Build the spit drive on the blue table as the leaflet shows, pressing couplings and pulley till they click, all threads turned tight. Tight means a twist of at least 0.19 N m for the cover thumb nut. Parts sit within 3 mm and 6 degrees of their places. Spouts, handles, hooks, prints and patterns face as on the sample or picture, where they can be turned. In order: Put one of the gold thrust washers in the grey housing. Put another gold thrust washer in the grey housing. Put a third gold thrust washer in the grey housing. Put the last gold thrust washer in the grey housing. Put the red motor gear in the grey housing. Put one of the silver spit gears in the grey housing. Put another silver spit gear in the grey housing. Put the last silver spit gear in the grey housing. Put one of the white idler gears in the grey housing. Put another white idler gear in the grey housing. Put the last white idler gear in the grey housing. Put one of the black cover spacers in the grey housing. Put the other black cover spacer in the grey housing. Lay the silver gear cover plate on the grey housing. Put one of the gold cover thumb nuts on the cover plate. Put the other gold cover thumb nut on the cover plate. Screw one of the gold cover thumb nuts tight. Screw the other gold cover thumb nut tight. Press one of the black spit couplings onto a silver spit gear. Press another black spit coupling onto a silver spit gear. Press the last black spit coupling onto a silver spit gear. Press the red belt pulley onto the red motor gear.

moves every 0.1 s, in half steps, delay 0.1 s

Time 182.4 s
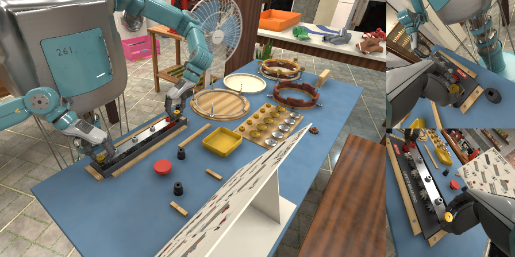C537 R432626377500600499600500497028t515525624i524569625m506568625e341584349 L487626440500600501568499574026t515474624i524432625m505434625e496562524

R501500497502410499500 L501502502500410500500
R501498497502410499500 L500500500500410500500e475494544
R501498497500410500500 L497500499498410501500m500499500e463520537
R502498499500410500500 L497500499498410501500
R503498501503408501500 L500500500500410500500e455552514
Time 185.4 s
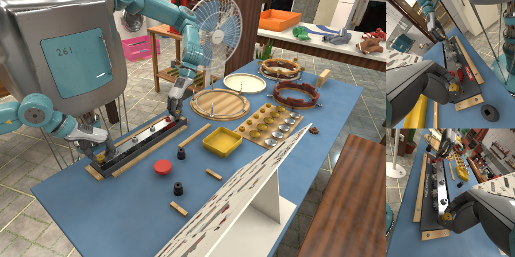C537 R432626376500600500600500507016t514530624i524561625m506562625e341580345 L487626441501600500560500580016t515469624i524438625m505438625e494563527

R500500500500602500500 L499498498501604502500
R500500500498602501500 L497498499500602500500
R500500500498602501500 L497498499500602500500e521512412
R498500501499594503500 L497498499502594499500
R498500501499574503500 L497498499502574499500e515496434
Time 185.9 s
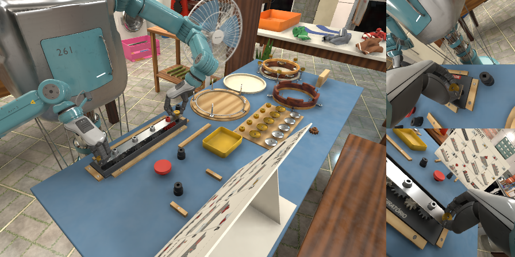C537 R432626376501600500568500427016t514530624i524561625m506562625e349599368 L488626441500600499600500503016t516469624i524438625m505438625e500568506

R498500501499548503500 L498498501502548499500
L498498501502524499500
R498500501500506500500
Rt505524491i498487495m500488495
Rt505527489i498485494m500487494
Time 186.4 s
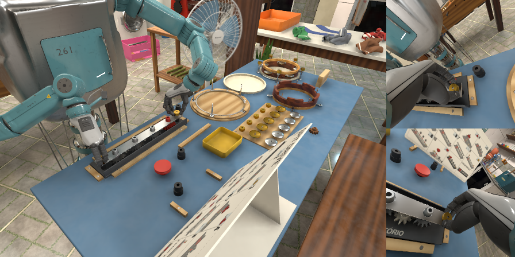C537 R432626376501600500550500413016t515530624i524561625m506562625e354602374 L487626440500600500598500481016t516469624i524438625m505438625e501567500

Rt504525491i498486495m500488495
Rt503519494i498490496m499491496
Lt501474490
L497496502
hold
hold
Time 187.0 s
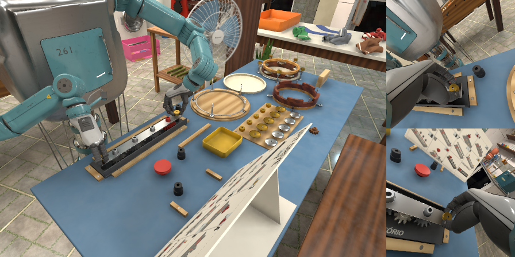C537 R432626376500600500550500414016t516530624i525561625m506561625e354602374 L487626441501600500598499481016t515469624i524438625m505438625e501567501

R498500501500502500500t502515495i498491497m500493497 L498498501500502500500t501479492i498510496m500509496
R498500501500500500500t501506499i499497499m500497499 Lt500492498i499504499m500503499
R498500501500488500500t500499500i500501500m500501500 L498498501501488502500t500501500i500499500m500499500
R498500501500468500500t500499500i500501500m500501500 L498498501500468500500t500501500m500499500
R500500500500442500500t500498500i500501500m500502500e464472440 L498498501500442500500t500501500i500498500m500498500
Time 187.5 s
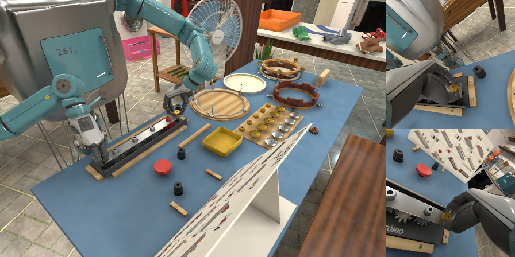C537 R432626376500600500555500417019t516529624i525563625m506563625e353602373 L487626441500600500599500487019t514471624i524437625m505437625e501567501

R501500502500422500500t500498500i500502500m500502500 L498500501500422500500t501501500i500497500m500498500
R500500500500412500500t500497500i500503500m500503500 L500500500500412500500t501502500i500496500m500497500
R500500500500410500500t500497500 L500500500498410501500t501502499i500498500
R499498498502410499500t500499500 L501500502498410501500
R499500498503410501500i499501500 L501500502500410500500t500501500i500499500
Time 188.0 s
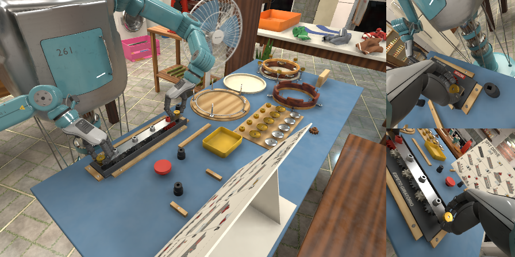C537 R432626377500600499599500483027t516525624i525567625m506567625e341586351 L487626441500600500578500563026t515475624i524433625m505434625e497564521

R501500497503410501500m501501500 L500500500500410500500m501499500
R502498499502410499500 L500500500500410500500t500499500
R502498499502412499500t499500500 L500500500500410500500
R502498496500414500500 L498500501498412501500e473504534
R502500496500412500500 L497500499498412501500m500499500
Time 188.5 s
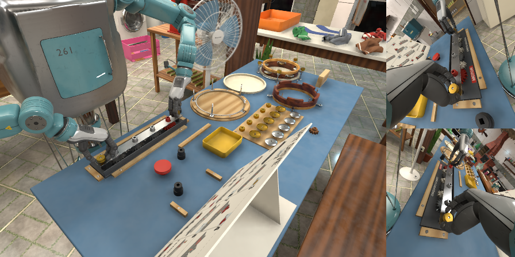C537 R432626376499600499581501559027t515525624i524567625m506568625e346572338 L487626441500600501509499600027t515474624i524432625m506433625e491560534

R503498501502410499500 L499500498499412498500
R501498502502410499500 L503500498499410498500
R500498500500408500500 L504498500499408498500
R500500500500408500500 L504500500499406498500
R501500502501410502500 L502500499500408500500
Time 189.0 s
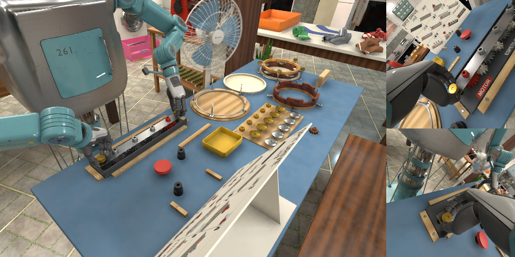C537 R432626376500600500512500599027t515525624i524567625m506568625e364571336 L487626441500600500434500575027t515474624i524432625m506432625e480577532

R501500502500410500500 L500500500500408500500
R500500500500412500500t500502500i500498500m500498500 L500500500502410499500t500499500i499502500m500501500
R500500500500426500500t500505500i500495500m500495500 L500502500502424499500t500496500i499504500m500504500
R500500500500444500500t500505500i500495500 L499502498503444501500
R500500500498468501500t500501500i500495500m500495500 L499502498503468501500i500504500m500504500
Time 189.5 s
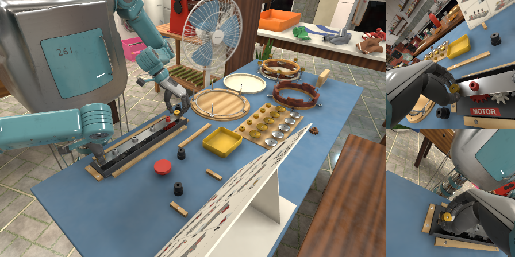C537 R432626376500600501445500584021t515528625i524564626m506564625e382570340 L487626441500600499401500513022t515472624i524435625m506435625e466596516

Rt500499500i500494500m500499500 L500500500502490499500t500502500i500499500m500504500
R500500500500512500500t500510497i499496498m500496498e493494495 L498500501502512499500t501497500i500501500m500501500
R500500500500532500500t502522493i498492496m499492496 L498502501502532499500t502486496i499506498m500505498
R500500500500560500500t502524492i498491496m499491496 L500502500500560500500t502480494i499510497m500508496
R500500500500584500500t502520494 L502500499500586500500e560424581
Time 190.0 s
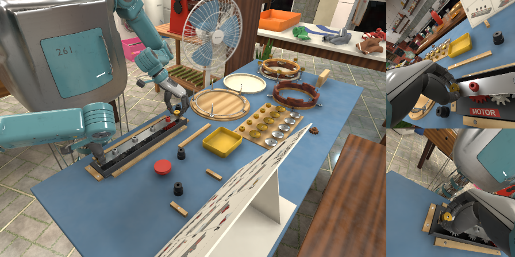C537 R432626376500600500461500592017t515530624i524562625m506562625e378570338 L487626441500600500405500531017t516469624i524437625m506437625e469592520

R501500502500598500500t503521493 L500500500500598500500t501480493i498510497m500509496
R501500502500602500500t503523492i498490497m500490496 L499500498499602503500t502478492i498511497m499509496
R500500500500602500500t504524492i498489497 L499500498499602503500t502475491i498512496m499511495
R498500501500600500500t504527490i498487496m500489495 L500500500498600501500t502478492i498511496m500510496
R500500500499596498500 L498500501498596501500t503476491i498512496m500511496
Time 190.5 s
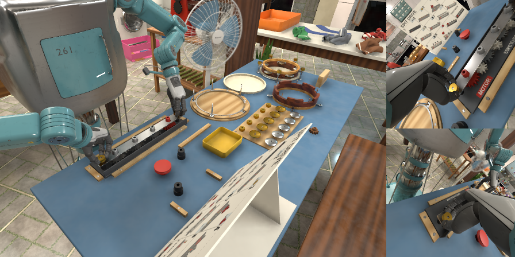C537 R432626376499600499548501588016t515530624i524561625m506562625e355571336 L487626441500600501465499594016t515469624i524437625m506438624e485567535

R500500500502590499500i497487495 L498500501499592503500
R498500501502586499500 L500500500501588502500m500511495
R498500501500586500500 L499500498500584500500
R500500500500588500500 L497500499498586501500
R500500500500594500500 L497500499498594501500
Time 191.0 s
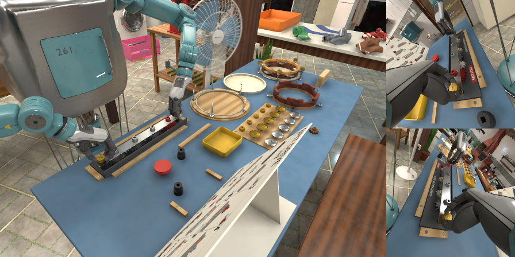C537 R432626376500600500596500527016t514530624i524561625m506562625e342575341 L488626441501600500542499591016t516469624i524437625m506438624e494560530

R500500500500598500500 L497500499500600500500
R500500500500602500500 L497498499500602500500
R500500500498602501500 L496498500501602502500
R500500500498602501500e551576590 L496500500501602502500e523516411
R500500500499596503500 L497500502500596500500
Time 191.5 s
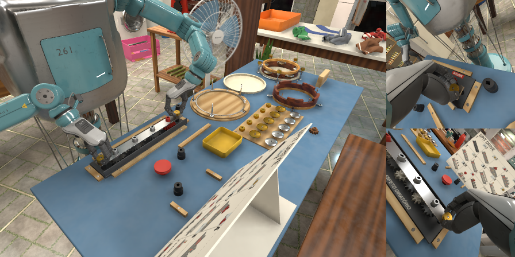C537 R432626376501600500581500442016t514530624i524561625m506562625e346594360 L487626441500600500597500523016t516469624i524437625m506438624e499566510

R498500501499578503500 L497498502500576500500t501475491e515500434
R498500501498554501500 L497498502502552499500
R498500501498528501500 L497498502502528499500
hold
hold
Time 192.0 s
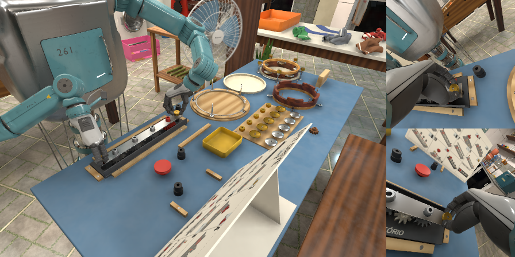C537 R432626376501600500550500414016t514530624i524561625m506562625e354601371 L487626441500600500598500481016t515469624i524438625m506438624e502566500

R498500501501500502500t504524491i498488496 L498500501t502477491i498510496m500509496
Rt502511497i499494498m500495498 Lt501489497i499505499m500504499
R498500501500488500500t500499500i499500500m500501500 L497500502500488500500t500501500i500499500m499500500
R498500501500468500500t500499500i500501500 L497500502500468500500t500501500m500499500
R500500500500442500500t500498500i500501500m500501500e462468441 L498500501499442498500t500501500i500498500m500498500
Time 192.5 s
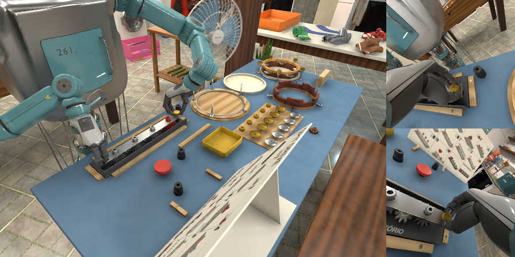C537 R432626376500600500559500419020t515529624i524563626m506563625e353600369 L487626441500600500600500491020t514472624i524437625m506437625e501567503

R500500500500422500500t499498500i500502500m500502500 L500500500499422498500t501501500i500497500m500497500
R500500500500412500500t499497500i500503500m500504500 L500500500500412500500t501501500i500497500m500497500
R501500502502410499500t499497500i500503500 L501500502500408500500i500499500m500499500e484476578
R500500500502410499500t500498500m500501500 L501500502500408500500
R499500498502410499500m500501500 L500500500498410501500t500501500
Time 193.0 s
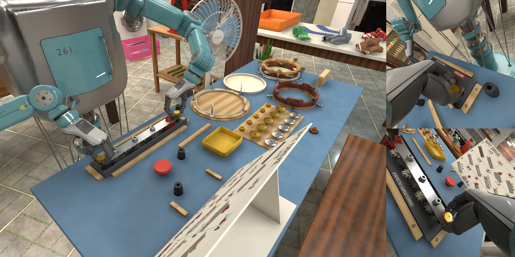C537 R432626377500600499598500483027t514525624i524567626m506567625e342585349 L487626441500600501578499563024t514473624i524434625m506434625e498562521

R499498498502410499500t501501500 L500500500498410501500i500499500m500499500
R502498499503410501500i499501500 L501500502500410500500t501501500
R502500499501412502500 L498500501500412500500m500498500e476492543
R503500498502412499500 L497500499498414501500e465520536
R502498499502412499500 L499500498500412500500
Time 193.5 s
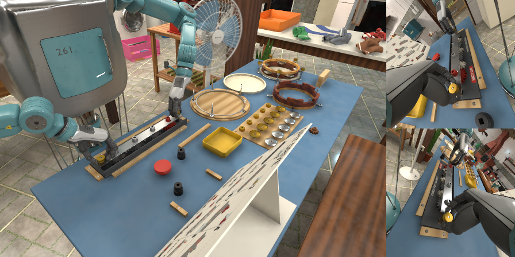C537 R432626376500600499581501559027t515526624i524568626m506568625e347571336 L487626441500600501509499600027t515474624i524433625m506432625e491560534

R502498499502410499500 L502500499500410500500
R501500502500408500500 L503498498499408498500
R501500502500408500500 L503500498499408498500
R501498502500410500500 L502500499499408498500
R500498500501410502500 L500500500501408497500
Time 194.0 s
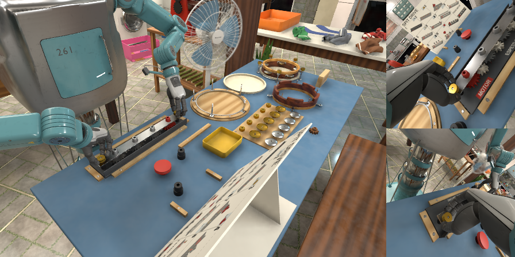C537 R432626376500600500512500599027t515526624i523568626m506568625e364569335 L487626441499600500434500575027t515474624i524433625m506432625e480577532

R500500500500410500500 L501500502502408499500
R500500500500412500500t500502500i500497500m500498500 L500502500502412499500t500498500i500501500m500501500
R500500500500426500500t500505500i500494500m500496500 L500502500502426499500t500495500i500504500m500504500
R501500502500442500500m500496500 L499500498502442499500
R500500500498468501500t500499500i500494500m500496500 L499500498503466501500t500496500i500504500m500504500
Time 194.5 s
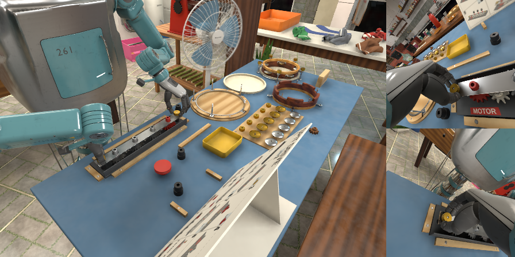C537 R432626376500600501445500583021t515528625i524564626m506565625e382569339 L487626441500600499401500513021t515472624i524435625m506435625e466596516

Ri500499500m500496501 L499502498503490501500t500501500i500499500m500504500
R501500502500512500500m500496500 L500502500500514500500m500504500
R500500500500532500500t501511498i499494498m500497498 L500502500500532500500t501490498i499505499m500503499
R500502500500560500500t502521494i498489496m500493496e451500482 L500500500500560500500t502480494i499510497m500505497
R500502500499586498500t502522493i498488496m500493496 L499500498500586500500t501485496i499507498m500504498
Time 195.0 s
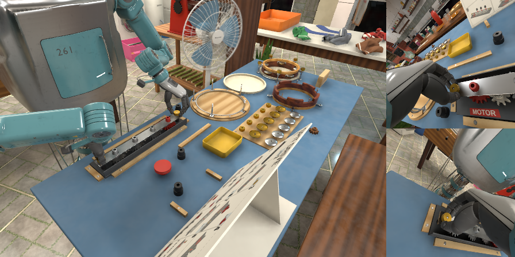C537 R432626376500600500460500592018t515529624i524562626m506561625e378569338 L487626441500600500405500531018t515470624i524437625m506438625e469593520

R500500500500598500500t502520494m500492497 L500500500500598500500t501485495i499507498m500505497
R500500500500600500500t503523493i498487496m500491496 L500500500498602501500t501482494i498508498m500507497e566394568
R500500500500602500500t504525491i498486495m499490495 L499500498498602501500t502480493i498510497m500508496
R499500498500600500500t504528490i498485495m499488495 L497500499499600503500t502477492i498511496m500509496
R499500498502596499500 L497500499501596502500t502475491i498513496m500511496
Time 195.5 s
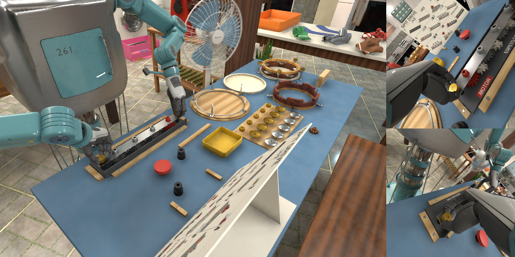C537 R432626376499600499548501588016t514530624i524561625m506561624e356569335 L487626441500600501465499594017t515469624i524437625m506438624e485568535

R500500500502592499500 L497500499499590503500t503474490
R498500501500588500500i496485494 L498498501498586501500i498513496
R498500501500586500500 L500500500498586501500m500512495
R498502501500586500500 L499500498500588500500
R500502500500592500500 L497498499500594500500
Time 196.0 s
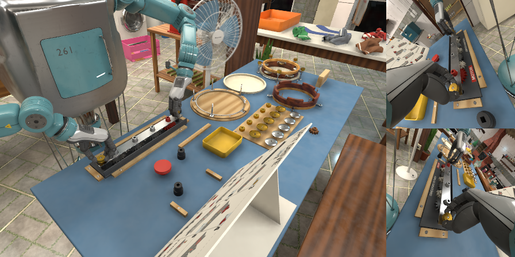C537 R432626376500600500596500527016t513530624i524561625m505562625e343574339 L488626441501600500543499590016t515469624i524437625m507438625e494561530

R500502500500598500500t506527489 L497500499501598502500
R500500500500602500500 L496500500501602502500
R500500500498604501500 L496498500500602500500e524520417
R500500500498604501500 L497498502500602500500
R498500501498596501500 L497498502500596500500
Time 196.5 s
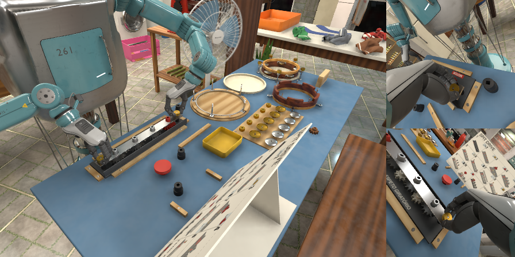C537 R432626376501600500581500441016t515530624i524561625m505561625e347593358 L487626440500600500597500523016t515469624i524437625m507438624e499567511

R498500501498578501500 L497498502500576500500e515498434
R498500501499554503500 L498498501502552499500
R499500503501526502500 L498498501502528499500
R499500503501508502500t503523492i498486495m500491496
Rt503519494i498488496m500493497
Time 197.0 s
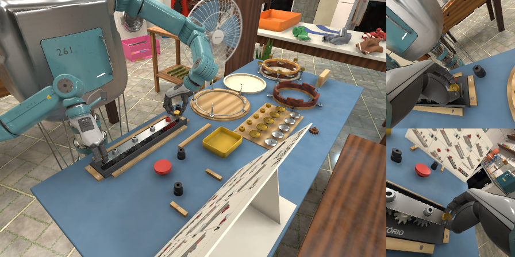C537 R432626376500600500551500414016t516530624i524561626m505561625e355600369 L487626440500600500598500481016t515469624i524437625m507438624e501566500

hold
Rt502517494i497489496m500493497 Lt502476491i498512496m499510496
R498500501500500500500t501508498i499495499m500497499 Lt501489497i499505498m500505498
R498500501500502500500t500499500i501500500m500499500 L498500504500502500500t500501500i500499500m501500500
R498500501500492500500i501501500m500501500 L497500502500492500500t500501500m500499500
R499502503500476500500t500499500i500501500m500502500 L499500503499474498500t500501500i500498500m500498500
R501502502500450500500t500498500i499502500m500502500e467472450 L499500503499448498500t500501500i500497500m500498500
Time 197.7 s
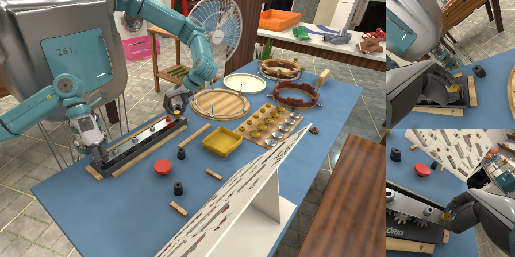C537 R432626376500600500554500416020t516528624i525563626m505563625e354599368 L487626440499600500599501485021t515472625i524436625m507437625e501566502

R500500500500426500500t500496500i499503500m500504500 L500500500500426500500t501502500i500496500m500496500
R500498500500414500500i499505499m501504499 L500500500500414500500t501502499i500498500
R500498500500410500500t500499500i500503499 L500500500500410500500i500499500m500499500
R500500500502410499500m501501500 L501500502500410500500t500501500
R501500497502410499500 L500500500500410500500m500499500
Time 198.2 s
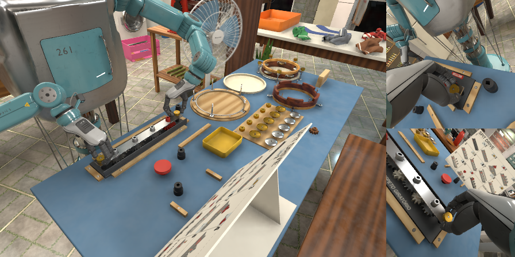C537 R432626377500600499595500470028t516525624i524568625m506568625e343585349 L487626441500600500585500552026t515475624i524433625m507433625e497563520

R501498497502410499500 L500500500500410500500
R501498497502410499500i499500500 L500500500500410500500t500499500
R501498497502412499500 L500500500498412501500
R501500497500412500500 L497500499498414501500e471508537
R502500499500412500500 L497500499500412500500e461532529
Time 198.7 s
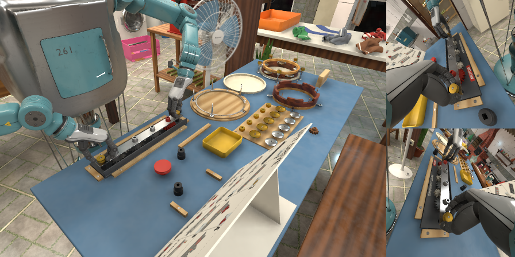C537 R432626376500600500588500548027t516526624i524568625m507568625e346570336 L487626441500600501521499598027t515475624i524433625m507432625e492560533

R503498501501412502500 L500502500500410500500
R503498501503410501500 L504500500499408498500
R500500500503408501500 L503500498499408498500
R500498500500408500500 L502498499499408498500
R501498502500410500500 L503500501499408498500
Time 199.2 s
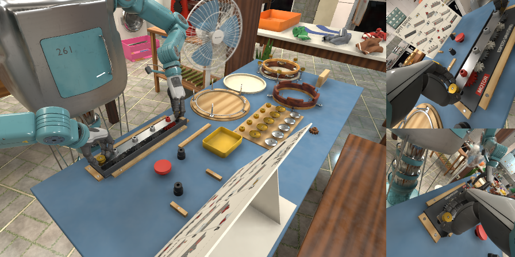C537 R432626376500600500525500597027t516526624i523568625m507568625e363568334 L487626441499600500444500583027t515474624i524433625m507432625e480576533

R501500502500410500500 L503502501502408499500
R500500500500410500500i500501500 L500502500502408499500
R500500500500420500500t499505500i500496500m500495500 L497500499502420499500t500495500i500505500m500504500
R500500500500438500500 L497500499503438501500
R500500500500460500500t500502500m500495500 L500502500503460501500i500505500m500504500
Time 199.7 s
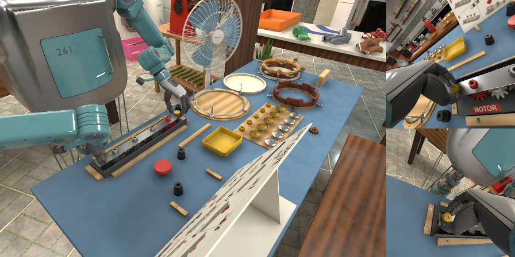C537 R432626376500600500451500587024t515527624i523567625m507565625e382568339 L487626441500600499402500520023t515472624i524435625m507434625e465596516

Rt500499500i500496500m500495500 Lt500501500i499500500m500504500
R501500502498506501500i500496500m500501500e499494494 L498502501502506499500m500505500
R500500500498526501500i500496500m500501500 L498500501502524499500t501493498i499504499m500502499
R500500500500540500500t500503499i500501500m500498499 L500500500500542500500t501483495i499510497m499506497e531470542
R500500500499552498500t501513497i499496499m500493498 L499500498500554500500t502474491i498514496m499510495
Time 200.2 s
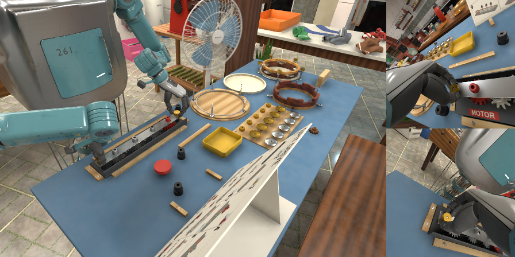C537 R432626376499600500447500585022t515526625i524562625m507563625e382567338 L487626441500600500401500516020t515472624i524436626m507437625e465597516

R500500500499558498500t501518495i499493497m499490496 L500500500500560500500t501480494i498511497m499508497
R500500500500560500500t502515496m499493497 L500500500500560500500
R500500500502560499500t502517495i499492497m499492497 L500500500499560503500t502480493i498511496
R500500500502560499500t503520494i498491497m500491496 L500500500499562503500t502477492i498513496m500509496
R500500500500560500500 L500500500500562500500t501482494i498511497m500507497
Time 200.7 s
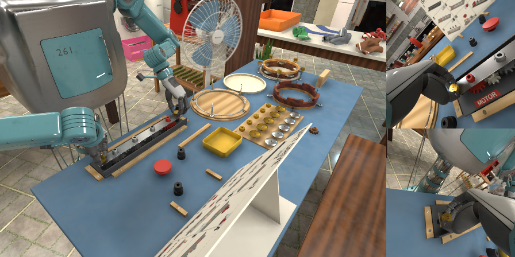C537 R432626376500600500501500600017t515529624i524561625m506561625e366569335 L487626441500600500426500567017t515469624i524437625m505438625e477580532

R500500500500558500500t503521493m500490496 L500500500500560500500
R500500500500558500500i498490497 L500500500500560500500
R500500500500560500500t502522493 L500500500498560501500
R500500500500560500500t502523492i498489496m499489495e455492498 L500500500498562501500
R497500499500560500500t503525491i498488496m499488495 L500500500500562500500
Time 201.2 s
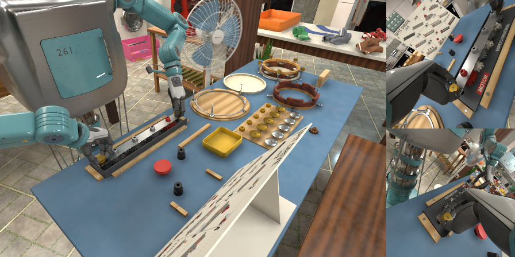C537 R432626376500600499552501585017t515529624i523562625m506561625e354568334 L487626441500600500472500596017t515469624i524437626m505438625e486565536

R497500499500558500500 L499500498500560500500
R500500500502560499500t503526490i498487495m500487494 L499500498501560502500
R500500500500560500500t503527490i498486495 L498500501501562502500
R498500501500560500500 L498500501500562500500i499511496m501507497
R498500501500560500500 L498500501500562500500
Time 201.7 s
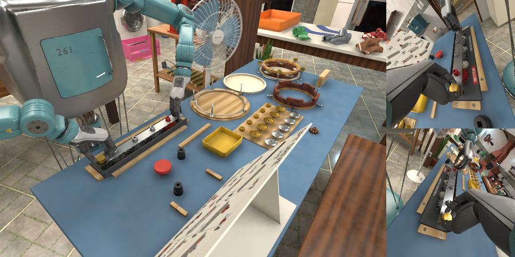C537 R432626376500600500589500547017t515530624i524562625m506561625e345570337 L487626441500600500527500596017t515469624i524437626m505438625e492561532

R498500501500560500500 L497500499500562500500
R498500501501560502500 L497500499500562500500
R498500501501560502500 L498500501500562500500
R498500501500546500500 L497498502500548500500t500479493i497512496m500508497
L497498502500524500500t500476491i497513495m499509496
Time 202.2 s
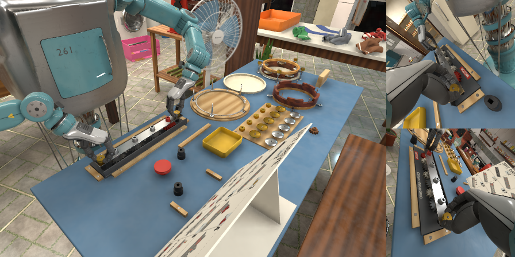C537 R432626376500600500600500500016t515530624i524562625m506561625e342578342 L488626441500600500570500572017t516470624i525438625m506438625e495564524

Lt501473490i497515495m499510496
hold
hold
R498500501500524500500 L498500501500524500500t500474489i498515494
R498500501500548500500 L498500501500548500500
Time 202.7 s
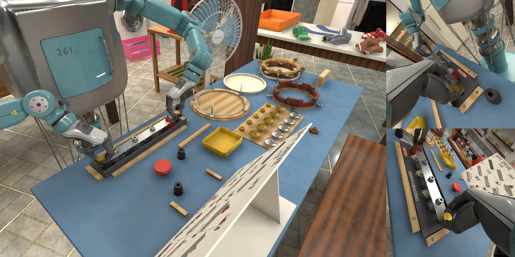C537 R432626376500600500599500489016t515530624i524562625m506561625e342580344 L487626441500600500578500563016t516469624i524438626m505438625e496565522

R498500501500560500500 L497500499502556499500
R498500501501562502500 L497500499502548499500
R498500501501562502500 L497498502500530500500
R498500501498560501500e537542548
R498500501498556501500
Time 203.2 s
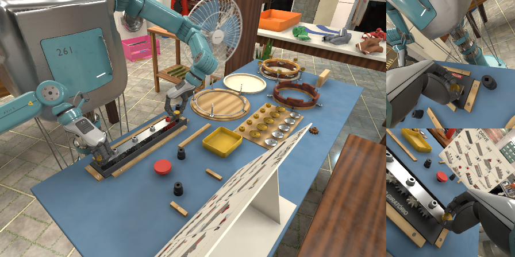C537 R432626376500600500577500436016t514530624i524561625m506561625e349593358 L487626440499600500595501530016t518469624i524438625m505439625e498568512

R498500501498548501500 Lt497474490m501509496
R498500501500530500500
hold
hold
R498500501500502500500t504520493i498490496m499489495 L497500502502514499500
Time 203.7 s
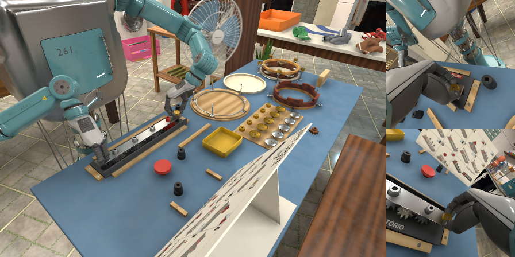C537 R432626376500600500560500420017t513530624i524561625m506562625e353598364 L487626440500600500595501530016t518470624i524438625m506439625e498568512

Rt501507498i499497499m500496499 L497500502502528499500
R498500501500488500500t500499500i500501500m500501500 L497500502500534500500t496473490m500508496
R498500501500468500500t500499500i500501500 L498500504500534500500
R498500501500442500500t500498500i500502500m500502500 L498500504500534500500
R498500501500422500500t500498500i500502500m500502500e457442428 L499500503502534499500
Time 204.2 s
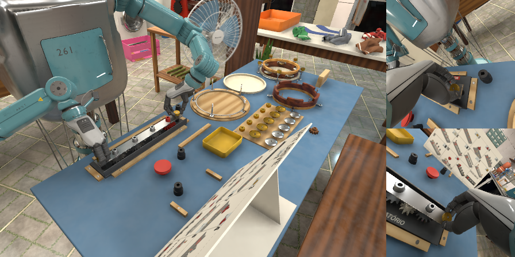C537 R432626376500600500576500435021t513528624i524564625m506564625e349594359 L487626440499600500600501503016t518470624i524438625m505439624e499569506

R500500500500412500500t500497500i500503500m500503500 L499500503501534497500
R500498500500410500500m500503499 L499500503501532497500t495473489
R500498500502410499500 L499500503500520500500
R500498500503410501500t501500500m500501500
R500498500503410501500t502500500i500501500 Lt493473489
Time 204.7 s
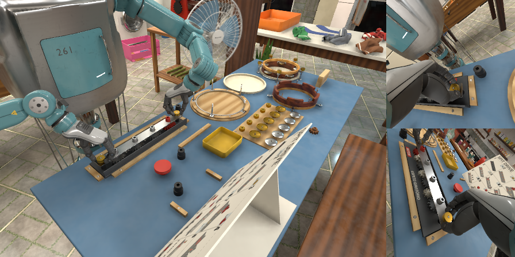C537 R432626377499600500599501510027t513525624i524567625m506568625e343576341 L487626440499600500599500483016t518469624i524438625m505439624e500569501

R502498499502412499500t502503500i500498500m500498500
R502498499501428497500t501504500i500496500m500495500
R502498499502446499500
R500500500500470500500t500503500i499496500m500496500
R500500500500490500500t500499500i499495500m500501500 Lt492473489m501508497
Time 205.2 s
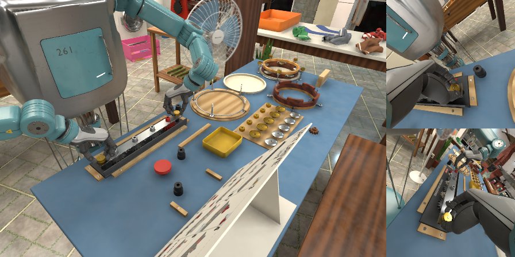C537 R432626376500600500579500562021t515528624i524563625m506564625e348568334 L487626440499600500599501483016t518469624i524437625m505439624e500569501

R500500500500512500500t500504499i499498499m500498499
R500500500500528500500t501515496i499494498m500493497
R498500501500536500500t502520494i499492497m500490496
R500500500500538500500
R500500500500538500500t503518494i498491497m499490496 Lt491473488
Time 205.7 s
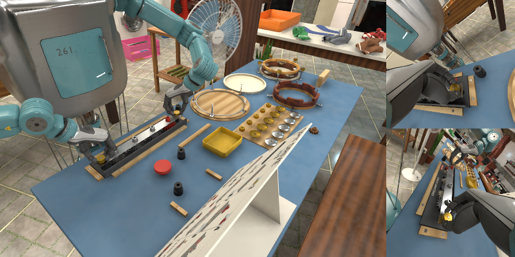C537 R432626376500600500590500543017t513530624i524562625m507563625e345570336 L487626440499600500599501483016t518469624i524438625m506439625e500569501

R500500500500536500500t504519494i498491497m499489496
R500500500500536500500t506522492i498490496m499488495
R502500499500534500500t507525491i498488496m499487494
R502500499500522500500t508526490m499486494 L497500499
Ri497489496 Lt494474490i497511496m500512495
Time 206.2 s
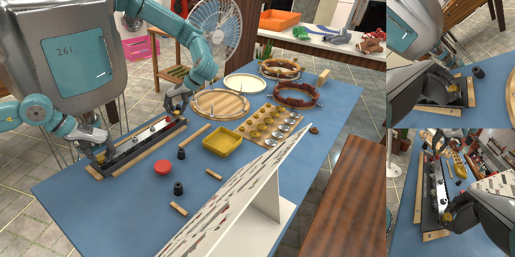C537 R432626377500600500599500516016t511530623i525560625m506562625e343574340 L488626441500600500599500483016t514469624i524441624m507436626e500569501

R499498498500502500500
hold
R502500499 L497500495499502498500
Lt496473489
Rt510526490
